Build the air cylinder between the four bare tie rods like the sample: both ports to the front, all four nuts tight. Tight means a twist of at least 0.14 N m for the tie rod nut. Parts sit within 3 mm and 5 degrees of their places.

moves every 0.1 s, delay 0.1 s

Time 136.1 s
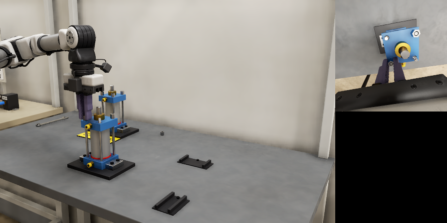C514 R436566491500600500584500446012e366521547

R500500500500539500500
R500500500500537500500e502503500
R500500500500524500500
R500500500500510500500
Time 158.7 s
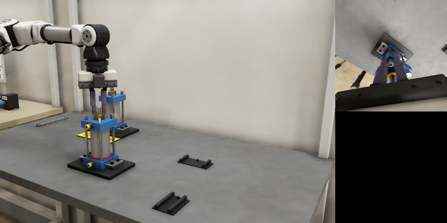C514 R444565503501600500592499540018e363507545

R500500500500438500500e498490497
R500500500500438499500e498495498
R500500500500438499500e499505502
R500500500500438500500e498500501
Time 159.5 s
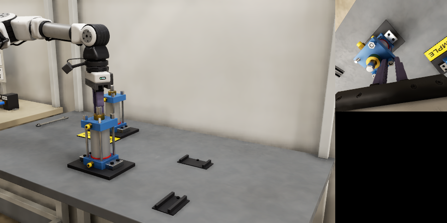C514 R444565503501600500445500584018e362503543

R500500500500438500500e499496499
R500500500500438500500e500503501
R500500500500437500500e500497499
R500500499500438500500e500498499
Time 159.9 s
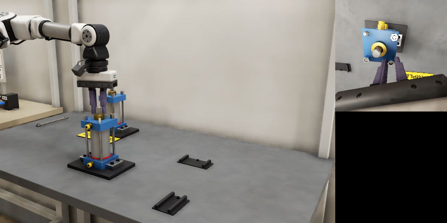C514 R444565503501600500401501512018e362502543

R500499500500442500482e500499500
R500500500500462500500
R500500500500484500500
hold
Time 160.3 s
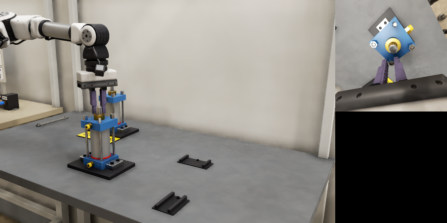C514 R444565503501600500414501448013e362502543

hold
hold
R501500500500500500500
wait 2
R501500500500524500500
R501501500500549500500
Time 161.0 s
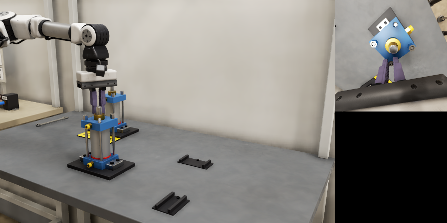C514 R444565503501600500414501449012e362501543

R501500500500562500500e502525508
R501500500500563500500
R501500500500563500500
R501500500500563500500
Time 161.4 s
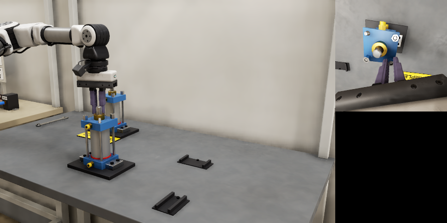C514 R444565503500600500405500530012e363509545

R501501500500563500500
R501501501500563500500
R500501501500563500500e504521503
R500501501500563500500
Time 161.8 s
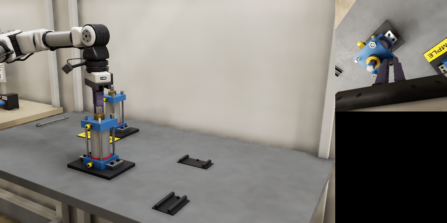C514 R444565503500600500462500592012e365516546

R500500501499563500500e500507501
R500500501500563500500e498497500
R500500501500562500500
R500500501500562500500e499499500
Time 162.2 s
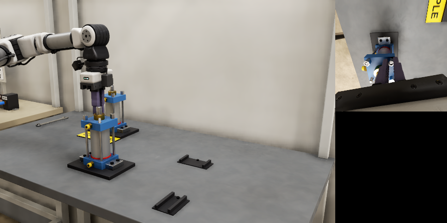C514 R444565503501600500547500588012e365520547

R500500501500562500500e498497500
R500501501500563500500
R501500501500563500500e501501500
R501500501500562500500e498495500
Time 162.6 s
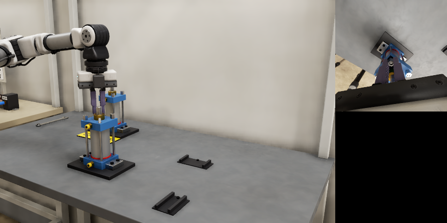C514 R444565503500600500598500521012e365520547

R501500501500562500500
R501500501500562499500e500503500
R501500501500562499500e497497500
R501500501500562499500
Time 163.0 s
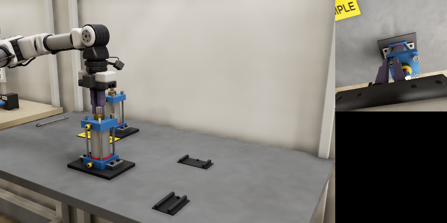C514 R444565503500600500579499439012e365521547

R501500501501562500500
R501500501501559500500
R501500501500538499500
R501500501500516499500
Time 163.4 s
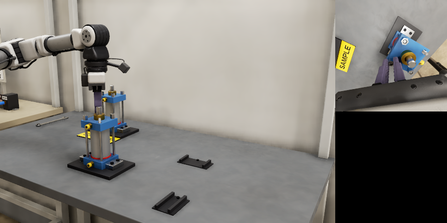C514 R444565503500600500508500400012e366523547

hold
hold
R500500500500500500500
hold
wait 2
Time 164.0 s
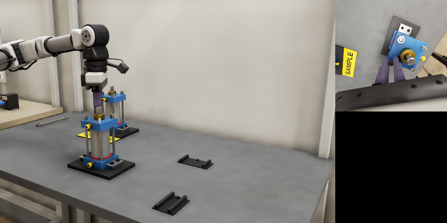C514 R444565503501600500501500400012e366524547

R500500500500499500514
R500500500500500500506
hold
hold
hold
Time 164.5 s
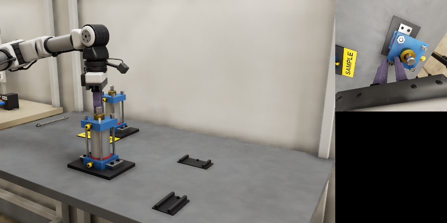C514 R444565503501600500502500400024e366524547

hold
R500500500500498500500
R501500500500479500500e495479498
R501500501500456500500e493468496
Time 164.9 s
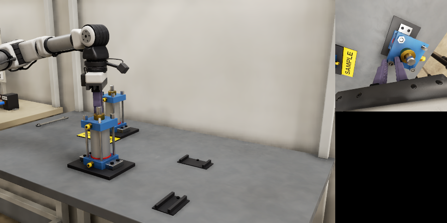C514 R444565503501600500504500400018e366524547

R500500501500442500500
R500500500500439500500
R500500500500438500500
R500500500500437500500e497486497
